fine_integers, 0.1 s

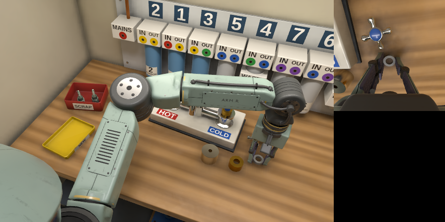R 678 -305 20, 0 0 -100, -13 -99 0, 29. Camera 154 -194 689, 65 23 -72, 34 -94 1
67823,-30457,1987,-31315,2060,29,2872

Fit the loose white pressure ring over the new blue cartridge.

67902,-30395,4573,-31325,2067,19,0
